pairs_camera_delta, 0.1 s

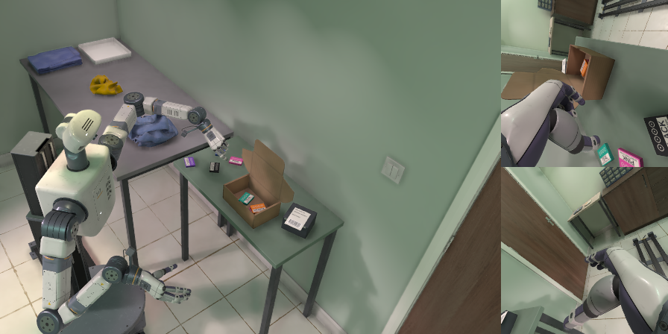R -242 388 1504, 81 -4 59, 49 60 -63, 96, tips 15 -12 123, 21 106 124, 4 106 125, -13 107 122, -28 104 102. L -132 -64 2091, 47 53 71, -36 -62 70, 41, tips 15 -9 124, 14 -85 125, 6 -44 74, -10 -41 66, -21 -39 60. Base. Camera 2242, 9 -76 -64

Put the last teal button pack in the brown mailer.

R: position x=+1 y=+0 z=+0 | L: position x=+38 y=-12 z=+27 rotation rx=+0.2 ry=-0.4 rz=-0.5 grip=+1 thumb thumb_x=+0 thumb_y=+0 thumb_z=+0 index index_x=+0 index_y=+1 index_z=+0 middle middle_x=+0 middle_y=+0 middle_z=-1 ring ring_x=+0 ring_y=+0 ring_z=+0 little little_x=+1 little_y=+0 little_z=-1
